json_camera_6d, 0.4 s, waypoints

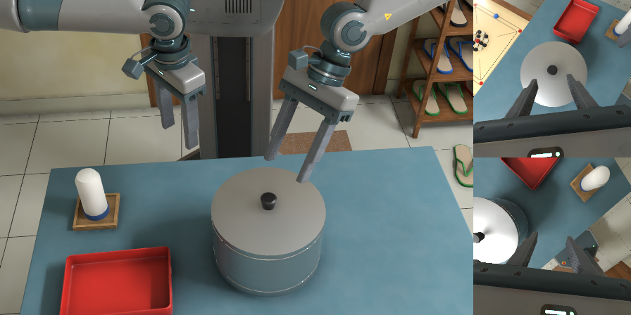R -109 -50 1110, 1 70 71, -65 -53 54, 65. L 90 12 1034, -33 86 38, -70 -50 51, 66. Base. Camera 965, -2 -71 -71
{"right": {"position": [-0.109, -0.050, 1.110], "rotation": [-0.761, 0.468, -0.450, -0.649, -0.535, 0.541], "gripper": 0.065}, "left": {"position": [0.090, 0.012, 1.034], "rotation": [-0.627, 0.097, -0.773, -0.703, -0.497, 0.508], "gripper": 0.066}, "base": [0.000, 0.000, 0.000]}

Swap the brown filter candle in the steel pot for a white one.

{"right": {"position": [-0.109, -0.051, 1.110], "rotation": [-0.760, 0.469, -0.451, -0.650, -0.534, 0.540], "gripper": 0.065}, "left": {"position": [0.085, 0.013, 1.032], "rotation": [-0.628, 0.084, -0.774, -0.697, -0.502, 0.512], "gripper": 0.066}, "base": [0.000, 0.000, 0.000]}
